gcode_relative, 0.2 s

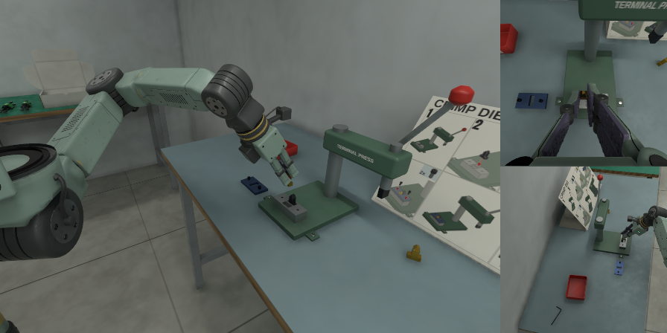R 663 -183 120, 55 -17 -82, -30 -95 0, 11. Base. Camera 211 -467 416, 67 58 -47, 65 -76 -1

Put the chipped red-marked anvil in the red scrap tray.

G91 G1 X35.3 Y27.9 Z1.3 A-0.1 B-0.3 C2.6 S0.1
